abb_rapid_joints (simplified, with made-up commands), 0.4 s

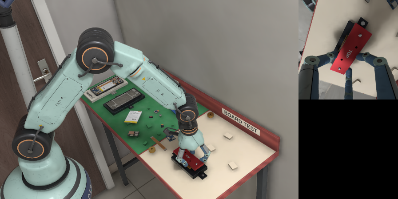R joints 0 34 104 6 34 -33, 479 16 45, 1 5 -100, 87 49 3, 49, tips 0 -37 146, 24 17 145, -26 17 145. Torso joints 281. Base. Camera 400 -815 959, -3 81 -59, 98 -9 -18
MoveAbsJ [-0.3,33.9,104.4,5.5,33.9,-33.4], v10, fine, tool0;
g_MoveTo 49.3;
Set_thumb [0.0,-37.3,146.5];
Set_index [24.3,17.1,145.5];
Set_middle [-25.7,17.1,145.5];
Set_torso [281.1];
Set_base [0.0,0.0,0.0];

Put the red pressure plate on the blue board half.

MoveAbsJ [-0.3,34.5,104.4,5.7,33.3,-33.6], v20, fine, tool0;
g_MoveTo 34.8;
Set_thumb [0.0,-28.3,144.5];
Set_index [21.5,12.7,144.4];
Set_middle [-23.0,12.7,144.5];
Set_base [0.1,0.0,0.0];
